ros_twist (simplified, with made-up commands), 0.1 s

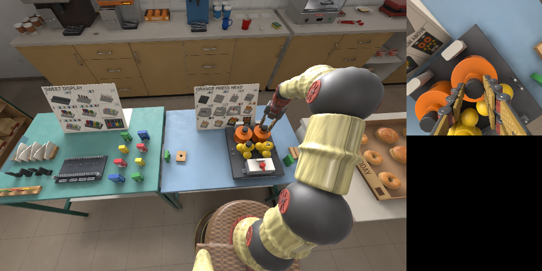R 604 -140 173, 0 0 -100, -50 -86 0, 34. Base. Camera 46 195 926, 53 3 -84, 6 -100 0

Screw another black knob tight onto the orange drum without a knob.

twist: {linear: {x: 0.000, y: 0.000, z: 0.000}, angular: {x: 0.01, y: 0.01, z: -1.96}}
gripper: {position: 0.025}
cmd_vel: {linear: {x: 0.000, y: 0.000}, angular: {z: 0.00}}
